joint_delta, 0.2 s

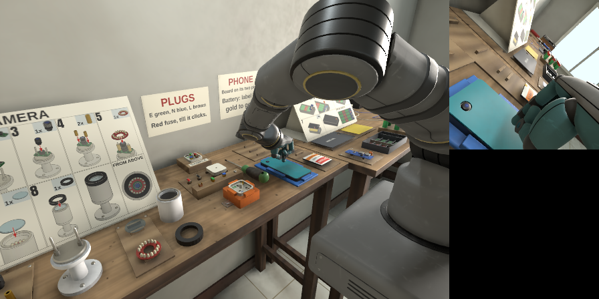R joints 107 -58 114 117 0 45 107, 425 -51 42, 7 -26 -96, -2 -97 26, 0, tips 18 37 68, 15 41 105, 5 36 63. Torso joints 504. Base. Camera 16 469 357, 75 -54 -39, -60 -80 -5

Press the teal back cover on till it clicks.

R500505498510500491497500t500500500i500500500m500500500 B500500500
